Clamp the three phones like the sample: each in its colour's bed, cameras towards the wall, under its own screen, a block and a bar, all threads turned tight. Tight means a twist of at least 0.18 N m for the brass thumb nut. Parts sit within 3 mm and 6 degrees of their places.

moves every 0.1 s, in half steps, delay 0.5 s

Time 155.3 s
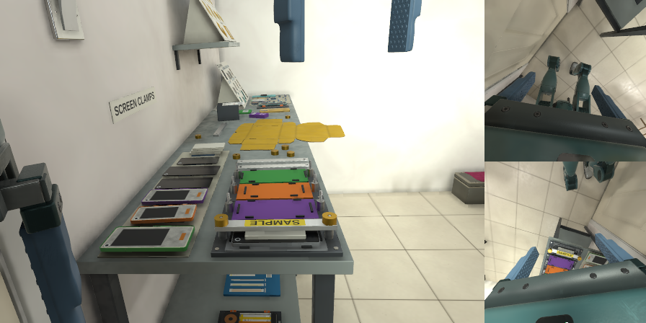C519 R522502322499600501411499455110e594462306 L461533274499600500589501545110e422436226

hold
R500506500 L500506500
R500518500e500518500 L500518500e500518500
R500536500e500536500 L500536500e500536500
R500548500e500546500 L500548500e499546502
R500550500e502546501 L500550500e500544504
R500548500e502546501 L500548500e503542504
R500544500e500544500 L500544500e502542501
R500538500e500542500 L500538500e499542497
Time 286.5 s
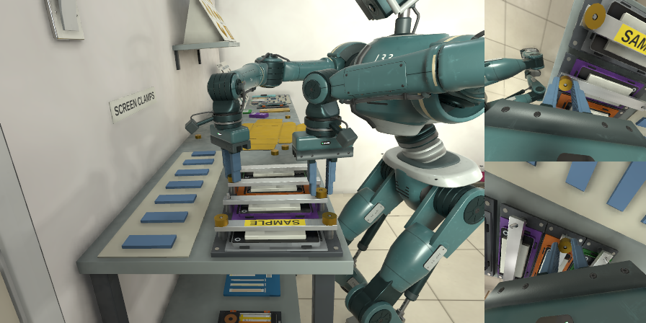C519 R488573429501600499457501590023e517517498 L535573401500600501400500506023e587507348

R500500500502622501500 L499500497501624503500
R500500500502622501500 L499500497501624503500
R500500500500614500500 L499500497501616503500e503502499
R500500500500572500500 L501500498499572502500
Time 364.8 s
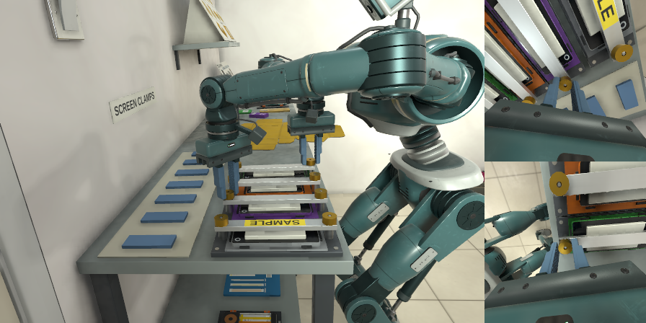C519 R538574448500600499401500515025e521519521 L487573404499600500412500453023e550509365

R503500504503622499500 L502502501499622502500
R503500504503622499500 L502502501500622500500
R503500504503622499500 L502502501500622500500
R502500501502622501500 L502502501499622502500e501506498
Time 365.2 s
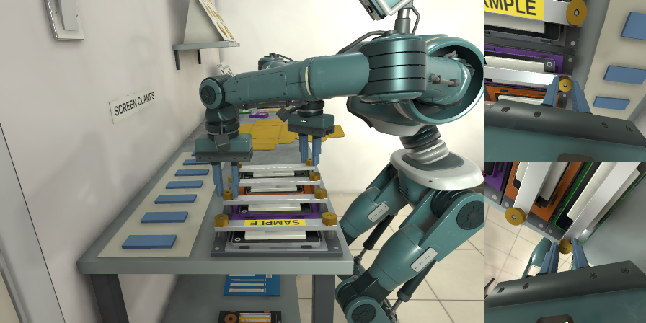C519 R538574448500600499441500580025e521518521 L487573404500600500404500528023e550510364

R502500501502614501500 L502502501499614502500
R502500501501572498500 L502502501500574500500
R502500501501528498500
hold
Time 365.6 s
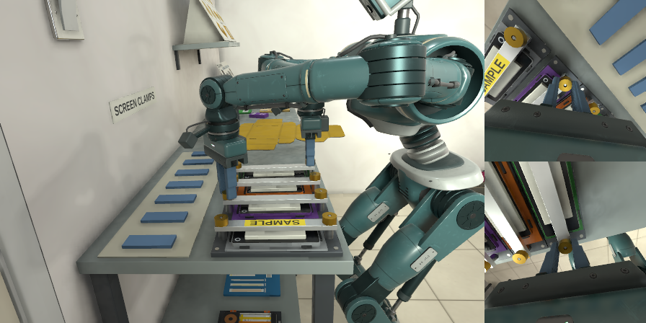C519 R538574448500600500535501594025e521516521 L487573404500600500472500596023e550512364

hold
R502500501500452500510 L502502501501452498510
R502500501500402500508 L502502501501402498500e502490501
R500500500501378498500 L502502501501378498500
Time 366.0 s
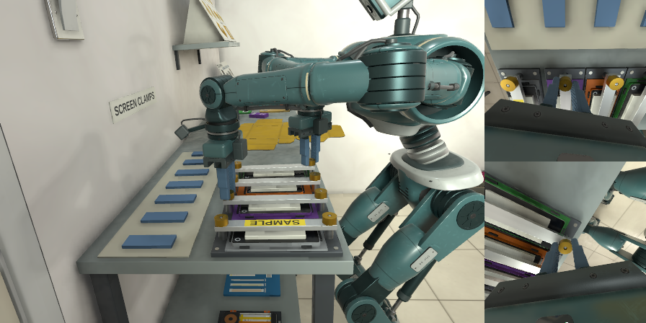C519 R538574448500600500584500555025e522515521 L487573404500600500534500594023e550513364

R500500500501378498500 L500498500500376500500
R500500500498378499500 L500498500501378498500
R500500500498378499500 L500498500501378498500
R500500500500378500500 L500500500501378498500e498488504
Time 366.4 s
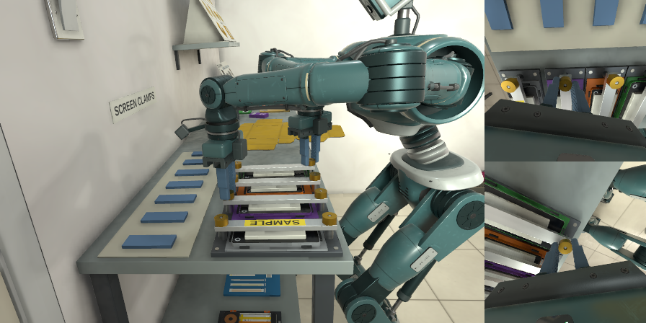C519 R539574448500600500578500563028e521515521 L487573404500600500525500597024e550513364

R500500500500378500500 L500500500500378500500
R500500500500378500500 L500500500500378500500
R500500500500378500500 L500500500501378498500
R500500500499378497500 L500500500501378498500
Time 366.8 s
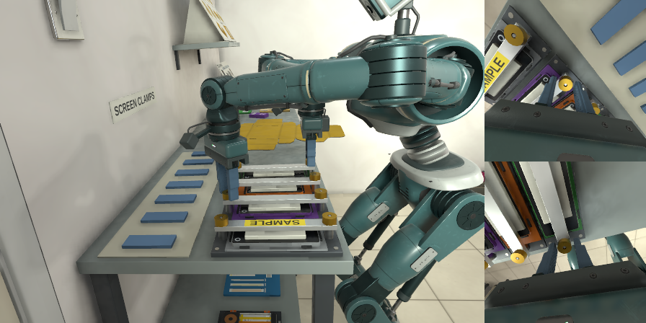C519 R539574448500600500490500600033e521517521 L487573405500600500433500574033e550511364

R500500500499378497500 L500500500501378498500e501488503
R498500499500378500500 L500500500500378500500
R500500500500378500500 L500500500498378499500
R500500500498378499500 L500500500501378498500
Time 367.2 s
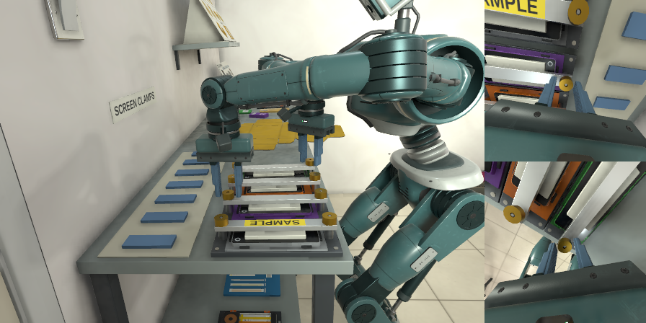C519 R539574448500600500423500564033e521518521 L487573405500600500400500506033e550510365

R500500500498378499500 L500500500501378498500e501490503
R500500500500378500500 L500500500501378498500
R501500498500378500500 L500500500500378500500
R500500500500376500500 L500500500500376500500
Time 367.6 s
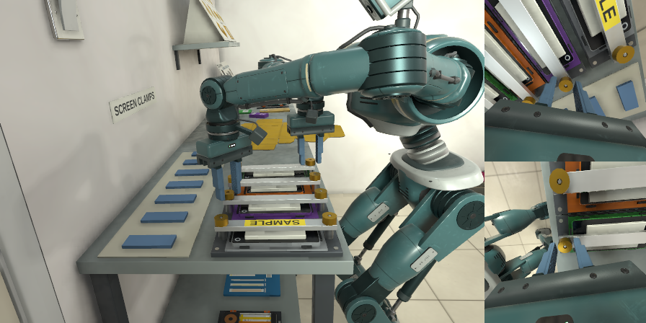C519 R538574448500600500405500470033e521520521 L487573404500600500441500419033e550508365

R500500500500378500500 L500500500501380498500e500486504
R500500500501380498500 L500500500501380498500
R500500500501378498500 L498500499501378498500
R500500500500378500500 L500500500501378498500
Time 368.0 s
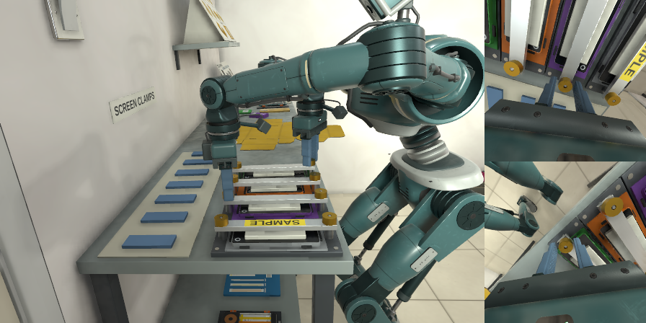C519 R539574448500600500463500407033e521520521 L487573405500600500525500403033e550506366

R500500500498378499500 L500500500501378498500e499486506
R500500500499378497500 L500500500499378497500
R500500500500396500481 L500500500499396497480
R500500500500476500500 L500500500500476500500
